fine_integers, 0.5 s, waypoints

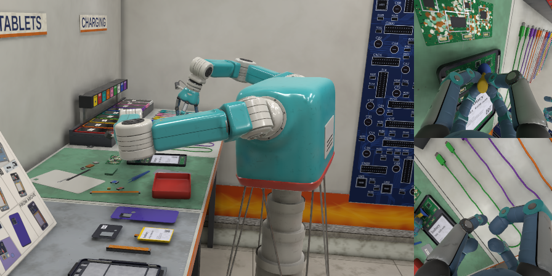R 467 -150 916, 33 12 -94, -87 -33 -35, 6, tips 0 0 123, 19 0 91, 0 19 91, -19 0 91. L 515 90 835, 28 -66 -70, 83 -20 52, 11, tips 0 12 120, 12 0 122, 0 -12 121, -12 0 120. Base. Camera -283 1464 1303, 35 -90 -25, -93 -38 4
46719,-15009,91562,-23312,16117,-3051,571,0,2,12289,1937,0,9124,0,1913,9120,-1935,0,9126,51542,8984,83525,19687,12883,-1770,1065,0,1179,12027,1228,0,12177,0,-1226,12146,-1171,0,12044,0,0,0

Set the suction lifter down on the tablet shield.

46810,-14947,91493,-23323,16123,-3034,638,0,-2,12287,1899,0,9174,0,1972,9149,-1897,0,9176,51617,8799,85725,20782,13626,-1595,0,-100,-1626,9620,-2643,300,8715,-200,2364,8967,2736,200,7644,-5,-3,7
